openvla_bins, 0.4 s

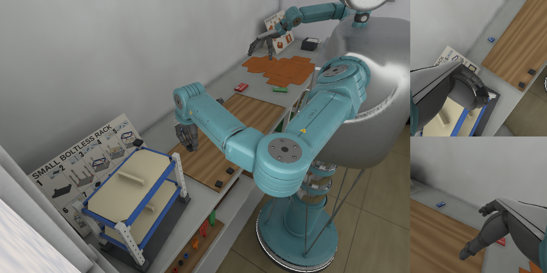R 280 -414 1189, -20 91 37, -80 -37 48, 96, tips 15 -12 123, 21 106 124, 4 106 125. L -46 26 770, 22 83 51, 59 30 -75, 22, tips 12 -24 124, 21 -60 125, 4 -62 124. Base. Camera 835, -6 -76 -65

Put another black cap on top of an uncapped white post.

128 128 128 128 128 128 255 128 128 128 128 128 128 128 128 128 77 155 81 116 105 105 21 128 128 128 128 128 128 128 128 128 128 128 128
